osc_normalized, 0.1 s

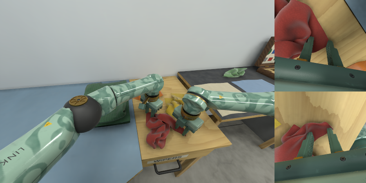R 409 -262 838, -1 -1 -100, -91 -42 1, 32. L 529 -136 838, -1 -1 -100, 84 54 -1, 30. Base. Head -9 40. Camera 186 -13 1298, 76 -12 -64, -15 -99 0

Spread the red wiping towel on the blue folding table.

[-0.002, 0.000, -0.006, 0.000, 0.000, 0.000, 0.42, -0.001, 0.000, -0.009, 0.000, 0.000, 0.000, 0.45, 0.000, 0.000, 0.000, 0.000, 0.000]
